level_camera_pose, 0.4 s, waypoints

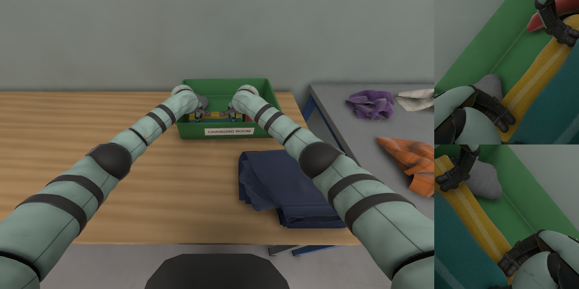R 66 505 544, 0 100 1, -15 -1 99, 23, tips 13 21 105, 18 57 105, 3 57 105. L -81 506 545, 0 100 1, -13 1 -99, 23, tips 12 -22 104, 18 -57 105, 3 -57 105. Base. Head 0 43. Camera 541, 0 79 62, 100 0 0
R517626386500600501485499599023t500500500i500500500m500500500 L480626386500600501487501401023t500500500i500500500m500500500 B500500500 E500500

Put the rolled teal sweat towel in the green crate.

R516626387500600504485496599022m500501500 L480626388500600503487503401022m501500500
